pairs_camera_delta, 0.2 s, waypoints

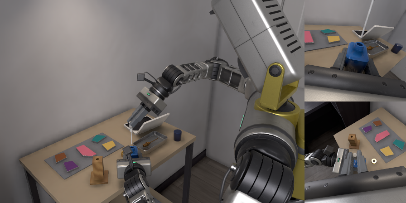R -68 69 884, -66 75 0, -44 -39 81, 11. L -74 193 953, -14 -27 95, 99 -5 13, 40. Base. Camera 627, 0 -90 -43

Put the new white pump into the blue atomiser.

R: position x=+0 y=+1 z=-1 rotation rx=+0.1 ry=-0.1 rz=-0.3 grip=-2 | L: position x=+0 y=+0 z=+0 grip=-10
